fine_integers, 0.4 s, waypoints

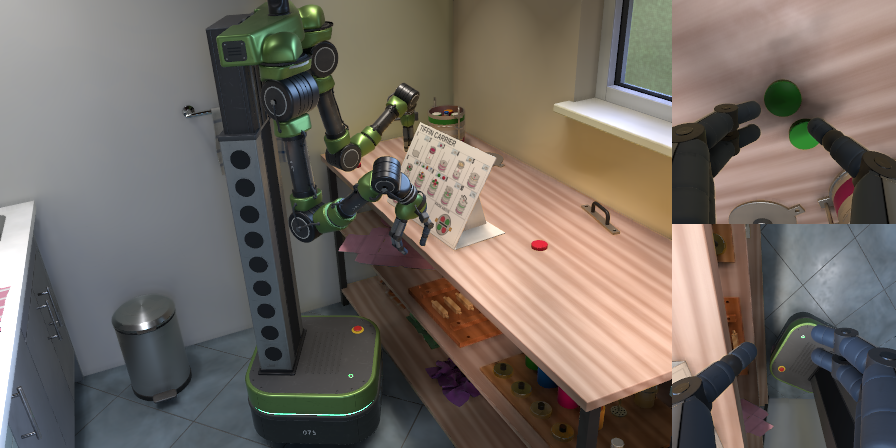R 395 -337 901, -1 0 -100, -83 -56 1, 48, tips 0 -33 146, 12 32 146, -12 32 147. L 366 554 856, 1 0 -100, -5 100 0, 42, tips 0 30 146, 12 -29 147, -12 -28 146. Base. Camera 452 -1870 1762, -15 88 -45, 99 12 -9
39509,-33709,90062,27675,-14766,-93,4813,0,-3325,14553,1152,3210,14650,-1151,3186,14682,36568,55420,85584,-745,31345,14,4164,0,3013,14582,1151,-2876,14680,-1152,-2846,14640,0,0,0

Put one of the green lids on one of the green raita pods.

39493,-33710,90064,27680,-14769,-95,4870,0,-3352,14556,1151,3233,14650,-1152,3202,14679,36526,55407,79640,-756,31448,-112,5494,0,3707,14582,1152,-3566,14680,-1151,-3536,14640,-2,-3,-2
